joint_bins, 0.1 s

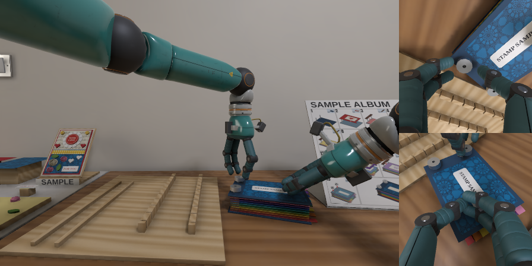R joints 80 13 -24 64 67 -68 47, 625 134 65, 14 76 -63, 98 -18 1, 0, tips 0 -5 145, 12 4 146, -12 3 145. L joints 108 54 -84 57 -81 83 -96, 654 265 72, 0 -1 -100, -53 -85 1, 34, tips 0 26 145, 12 -25 147, -12 -25 147. Torso joints 400. Base. Head 36 4. Camera 172 53 213, 81 58 -8, 58 -81 0

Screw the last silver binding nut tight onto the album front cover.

128 128 128 128 128 128 128 0 128 128 128 128 128 128 128 128 128 132 128 119 127 135 125 171 69 128 128 128 128 128 128 128 128 128 128 128 128 128 128 128
